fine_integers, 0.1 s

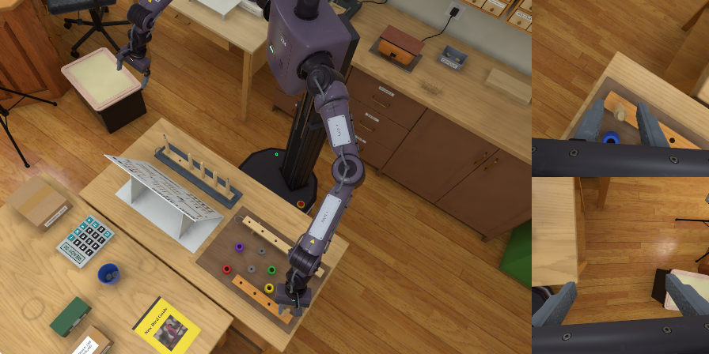R 633 -282 1112, 34 -3 -94, 57 -79 24, 110. L 386 778 997, 18 32 -93, 87 -50 0, 40. Base. Camera 641 887 2326, -25 -40 -88, -92 38 9
63334,-28150,111196,27992,9605,4723,11000,38567,77829,99671,-25165,-14599,-4871,3986,0,0,0

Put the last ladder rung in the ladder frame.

63327,-28149,111200,28000,9605,4728,11000,38612,77819,97652,-25149,-14600,-4890,3986,-8,0,0
